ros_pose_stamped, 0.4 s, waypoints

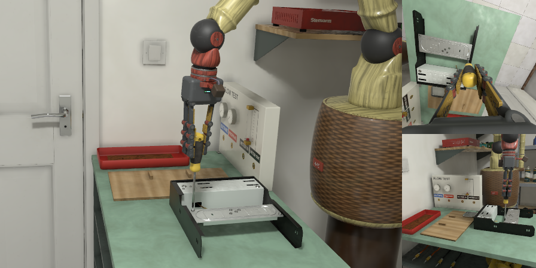R 643 160 234, 4 -3 -100, 97 24 3, 31. Camera 976 1344 620, -27 -92 -27, -96 26 5
pose: {position: {x: 0.6433, y: 0.1599, z: 0.2345}, orientation: {x: 0.615, y: 0.788, z: -0.002, w: 0.025}}
gripper: {position: 0.0307}

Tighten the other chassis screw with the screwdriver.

pose: {position: {x: 0.6426, y: 0.1593, z: 0.2348}, orientation: {x: 0.185, y: 0.983, z: 0.008, w: 0.018}}
gripper: {position: 0.0215}
